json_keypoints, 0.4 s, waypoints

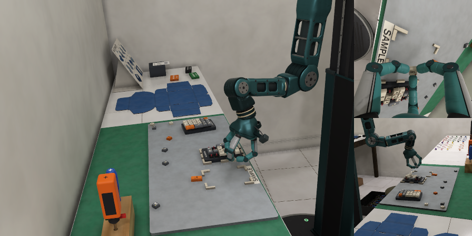R 413 88 63, 42 4 -91, 88 -29 39, 17, tips 0 -17 136, 15 9 137, -13 8 136. Base. Camera 787 1029 663, -19 -90 -39, -96 25 -9
{"arm": {"points": [362.7, 82.8, 172.2, 396.8, 92.9, 56.1, 428.9, 82.4, 70.4], "thumb": [0.0, -17.1, 136.5], "index": [14.9, 8.6, 137.0], "middle": [-13.4, 7.8, 136.0]}, "base": [0.0, 0.0, 0.000]}

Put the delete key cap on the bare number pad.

{"arm": {"points": [370.5, 43.4, 184.2, 384.7, 48.4, 64.7, 395.3, 29.1, 67.2], "thumb": [0.0, -11.1, 132.7], "index": [7.9, 2.1, 131.1], "middle": [-8.4, 3.8, 133.0]}}
